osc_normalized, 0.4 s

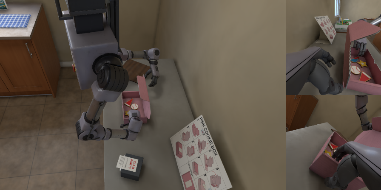R 204 -48 46, 10 20 -98, 25 94 21, 52, tips 14 13 124, 24 80 125, 5 80 125, -11 39 64, -27 38 59. L 402 172 145, -55 -15 -82, -27 96 0, 58, tips 15 -10 124, 24 -83 126, 5 -83 125, -11 -40 66, -27 -37 59. Base. Camera -99 -780 1252, 29 58 -76, 93 -36 8

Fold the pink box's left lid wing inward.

[0.000, 0.000, 0.000, 0.000, 0.000, 0.000, -0.09, 0.000, 0.000, 0.000, 0.000, 0.000, 0.000, 0.000, 0.000, 0.000, 0.000, 0.000, 0.000, 0.000, 0.000, 0.000, -0.210, 0.002, -0.004, -0.042, 0.103, 0.241, -0.22, 0.000, 0.000, 0.000, 0.000, 0.000, 0.000, 0.000, 0.000, 0.000, 0.000, 0.000, 0.000, 0.000, 0.000, 0.000, 0.000, 0.000, 0.000]
